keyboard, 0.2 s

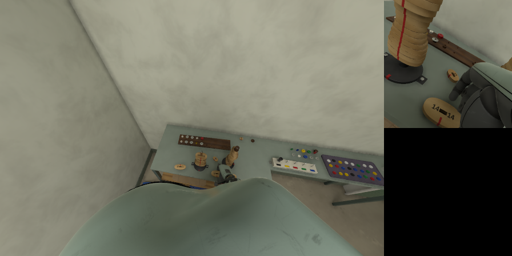R 196 985 290, -18 98 2, 10 0 100, 40, tips 19 15 141, 20 97 142, 8 52 89, -13 48 80. Base. Head -40 54. Camera 1020, 0 81 59, 100 0 0

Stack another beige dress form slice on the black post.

> f4 w4 x3 thumb 1 2 -1 index 0 -2 1
